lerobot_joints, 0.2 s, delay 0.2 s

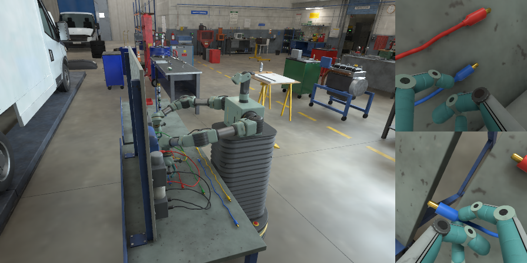R joints 85 43 -108 63 -131 92 88, 584 -475 41, 0 -36 -93, 1 93 -36, 15, tips 0 28 102, 9 -1 132, -9 -1 132. L joints 86 8 -112 63 -128 103 115, 585 134 31, -1 36 -93, -1 93 36, 29, tips 0 -28 102, 17 -10 132, -17 -10 132. Torso joints 309. Base. Camera 800 1439 973, -27 -87 -42, -96 29 1
{"right_j1.pos": 85.4, "right_j2.pos": 43.3, "right_j3.pos": -108.4, "right_j4.pos": 63.4, "right_j5.pos": -131.4, "right_j6.pos": 92.4, "right_j7.pos": 88.5, "right_grip.pos": 11, "right_thumb_x.pos": 0.0, "right_thumb_y.pos": 28.3, "right_thumb_z.pos": 102.0, "right_index_x.pos": 9.1, "right_index_y.pos": -1.4, "right_index_z.pos": 132.1, "right_middle_x.pos": -9.1, "right_middle_y.pos": -1.4, "right_middle_z.pos": 132.0, "left_j1.pos": 85.6, "left_j2.pos": 8.4, "left_j3.pos": -111.5, "left_j4.pos": 62.6, "left_j5.pos": -128.0, "left_j6.pos": 103.5, "left_j7.pos": 115.0, "left_grip.pos": 21, "left_thumb_x.pos": 0.0, "left_thumb_y.pos": -28.5, "left_thumb_z.pos": 102.1, "left_index_x.pos": 17.0, "left_index_y.pos": -9.8, "left_index_z.pos": 132.4, "left_middle_x.pos": -17.1, "left_middle_y.pos": -9.8, "left_middle_z.pos": 132.4, "t1.pos": 308.6, "forward.pos": 0.0, "left.pos": 0.0, "turn_left.pos": 0.0}

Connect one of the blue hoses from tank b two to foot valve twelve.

{"right_j1.pos": 85.3, "right_j2.pos": 43.3, "right_j3.pos": -108.4, "right_j4.pos": 63.3, "right_j5.pos": -131.4, "right_j6.pos": 92.3, "right_j7.pos": 88.4, "right_grip.pos": 11, "right_thumb_x.pos": 0.0, "right_thumb_y.pos": 28.2, "right_thumb_z.pos": 102.1, "right_index_x.pos": -9.7, "right_index_y.pos": -3.0, "right_index_z.pos": 118.5, "right_middle_x.pos": 9.7, "right_middle_y.pos": -3.6, "right_middle_z.pos": 118.5, "left_j1.pos": 83.1, "left_j2.pos": 9.1, "left_j3.pos": -111.7, "left_j4.pos": 62.8, "left_j5.pos": -129.3, "left_j6.pos": 100.6, "left_j7.pos": 116.0, "left_grip.pos": 21, "left_thumb_x.pos": 0.0, "left_thumb_y.pos": -28.4, "left_thumb_z.pos": 102.2, "left_index_x.pos": 17.3, "left_index_y.pos": -9.9, "left_index_z.pos": 132.5, "left_middle_x.pos": -17.3, "left_middle_y.pos": -9.9, "left_middle_z.pos": 132.6, "t1.pos": 308.6, "forward.pos": 0.1, "left.pos": 0.0, "turn_left.pos": 0.0}
